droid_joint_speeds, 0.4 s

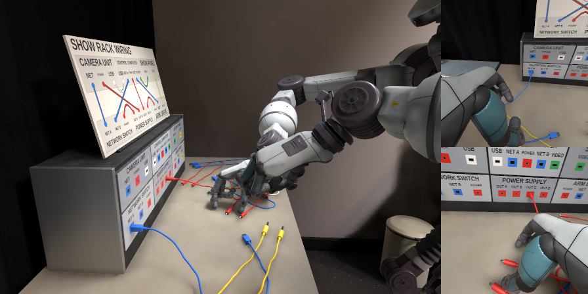R joints 111 32 -108 108 28 -60 128, 756 39 821, 15 43 -89, 95 -32 0, 47, tips 22 12 153, 21 104 155, 8 55 93. L joints 104 85 -79 128 56 -53 88, 654 350 1009, 20 -43 -88, -91 -42 0, 22, tips 24 -29 133, 25 -87 135, 9 -54 93. Torso joints 423. Base. Camera 697 960 1275, 8 -96 -26, -100 -8 -1

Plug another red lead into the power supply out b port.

[0.00, 0.00, 0.00, 0.06, -0.02, -0.05, 0.03, 0.60, 0.000, 0.000, 0.000, 0.000, 0.000, 0.000, 0.000, 0.000, 0.000, 0.01, 0.00, 0.01, 0.00, 0.01, -0.01, 0.00, 0.82, 0.000, 0.000, 0.000, 0.000, 0.000, 0.000, 0.000, 0.000, 0.000, -0.003, 0.000, 0.000, 0.000]
